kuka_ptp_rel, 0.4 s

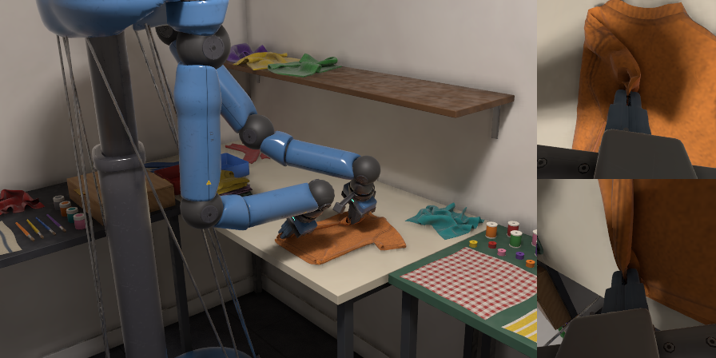R joints -12 -12 101 44 -95 -6, 301 -10 27, -24 65 -72, 25 -67 -70, 3. L joints -39 32 50 -28 -99 55, 514 1 32, 7 53 -84, 30 -82 -49, 3. Torso joints 686. Base. Camera -135 -1525 766, 24 91 -34, 96 -27 -5

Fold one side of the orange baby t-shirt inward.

R: PTP_REL {A1 0.36, A2 0.35, A3 -0.87, A4 0.52, A5 -0.22, A6 -0.30}
R: GRIP(0.0)
L: PTP_REL {A1 -0.16, A2 0.68, A3 -2.14, A4 -0.28, A5 1.01, A6 0.72}
L: GRIP(0.0)
